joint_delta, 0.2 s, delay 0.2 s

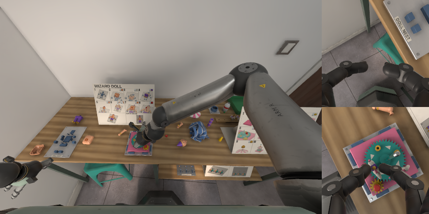R joints 98 8 -115 116 -41 -26 -147, 425 131 109, 27 45 -85, 91 -41 7, 10, tips 0 -15 144, 23 101 131, 0 13 147, -23 103 129. L joints 103 122 -119 127 -62 -39 -129, 275 598 72, 26 36 -89, 82 -58 1, 20, tips 0 20 129, 23 -103 129, 0 -18 130, -23 -103 129. Torso joints 749. Base. Head 0 46. Camera 134 3 677, 69 0 -72, 0 -100 0

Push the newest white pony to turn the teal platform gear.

R500500500500500500500490t500507501i500502498m500492500r500500500 L500500500500500500500501t500501500i500500501m500500500r500500500 B500500500
